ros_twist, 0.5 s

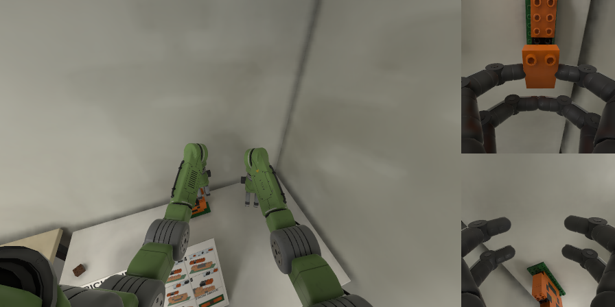R 594 -26 905, 1 0 -100, -100 -1 -1, 54, tips 18 -35 135, 18 35 135, -18 35 135, -18 -35 136. L 595 207 900, 0 1 -100, 89 46 0, 25, tips 19 23 131, 18 -19 132, -18 -5 127, -18 6 127. Base. Camera 118 8 1626, 72 9 -69, 13 -99 0

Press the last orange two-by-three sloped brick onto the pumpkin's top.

right_twist: {linear: {x: 0.000, y: 0.003, z: 0.000}, angular: {x: 0.00, y: 0.00, z: 0.00}}
right_gripper: {position: 0.054}
right_thumb: {thumb_x: 0.000, thumb_y: 0.000, thumb_z: 0.000}
right_index: {index_x: 0.000, index_y: 0.000, index_z: 0.000}
right_middle: {middle_x: 0.000, middle_y: 0.000, middle_z: 0.000}
right_ring: {ring_x: 0.000, ring_y: 0.000, ring_z: 0.000}
left_twist: {linear: {x: 0.000, y: 0.003, z: -0.001}, angular: {x: 0.00, y: 0.00, z: 0.00}}
left_gripper: {position: 0.011}
left_thumb: {thumb_x: 0.000, thumb_y: 0.000, thumb_z: 0.000}
left_index: {index_x: 0.002, index_y: -0.001, index_z: 0.001}
left_middle: {middle_x: 0.000, middle_y: 0.000, middle_z: 0.000}
left_ring: {ring_x: 0.000, ring_y: 0.000, ring_z: 0.000}
cmd_vel: {linear: {x: 0.000, y: -0.003}, angular: {z: -0.018}}
